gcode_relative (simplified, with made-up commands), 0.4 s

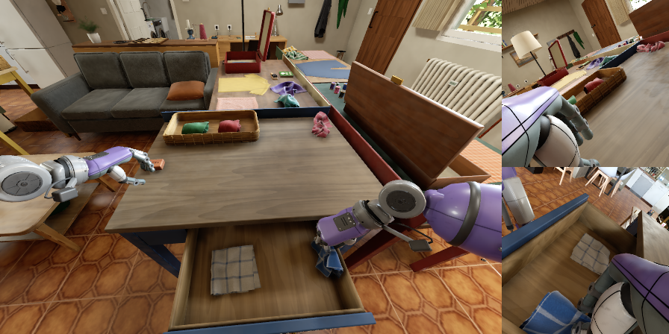R 331 -231 784, 0 -6 -100, -2 100 -6, 0, tips 15 30 124, 22 46 124, 5 44 124, -10 43 56. L 535 271 907, 25 -27 -93, -85 39 -34, 26, tips 15 -26 124, 21 -67 126, 4 -68 125, -13 -68 122. Base. Head -5 45. Camera 182 -7 1266, 70 -6 -71, -9 -100 0

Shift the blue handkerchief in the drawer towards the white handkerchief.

T1 G91 G1 X-0.1 Y16.9 Z-10.6 A-1.9 B-0.1 C-0.8 S0.0
T2 G91 G1 X0.0 Y0.0 Z0.0 A0.0 B0.0 C0.0 S26.2
